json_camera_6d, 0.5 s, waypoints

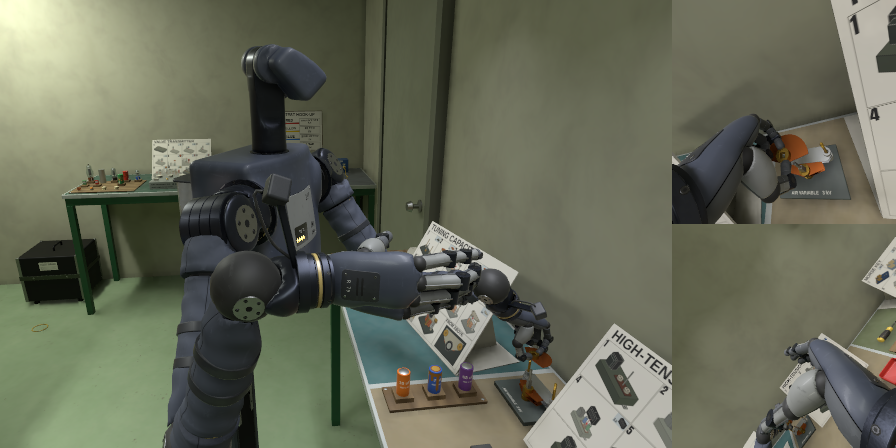R 110 30 547, 62 -21 76, 79 21 -58, 96, tips 15 -12 123, 21 106 124, 4 106 125, -13 107 122, -28 104 102. L 439 299 1002, 10 97 22, -89 19 -42, 9, tips 17 -30 107, 18 -63 108, 6 -45 64, -10 -43 57, -22 -41 51. Base. Camera 711, 0 -95 -32
{"right": {"position": [0.110, 0.030, 0.547], "rotation": [0.032, -0.955, -0.296, 0.787, 0.207, -0.582], "gripper": 0.096, "thumb": [0.015, -0.012, 0.123], "index": [0.021, 0.106, 0.124], "middle": [0.004, 0.106, 0.125], "ring": [-0.013, 0.107, 0.122], "little": [-0.028, 0.104, 0.102]}, "left": {"position": [0.439, 0.299, 1.002], "rotation": [0.453, 0.151, -0.879, -0.885, 0.192, -0.423], "gripper": 0.009, "thumb": [0.017, -0.030, 0.107], "index": [0.018, -0.063, 0.108], "middle": [0.006, -0.045, 0.064], "ring": [-0.010, -0.043, 0.057], "little": [-0.022, -0.041, 0.051]}, "base": [0.000, 0.000, 0.000]}

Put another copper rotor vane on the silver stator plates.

{"right": {"position": [0.110, 0.030, 0.547], "rotation": [0.032, -0.955, -0.296, 0.786, 0.207, -0.582], "gripper": 0.096, "thumb": [0.015, -0.012, 0.123], "index": [0.021, 0.106, 0.124], "middle": [0.004, 0.106, 0.125], "ring": [-0.013, 0.107, 0.122], "little": [-0.028, 0.104, 0.102]}, "left": {"position": [0.438, 0.330, 1.008], "rotation": [0.461, 0.151, -0.875, -0.881, 0.193, -0.431], "gripper": 0.000, "thumb": [0.017, -0.032, 0.105], "index": [0.019, -0.058, 0.106], "middle": [0.006, -0.045, 0.064], "ring": [-0.010, -0.043, 0.057], "little": [-0.021, -0.041, 0.051]}, "base": [0.000, 0.000, 0.000]}
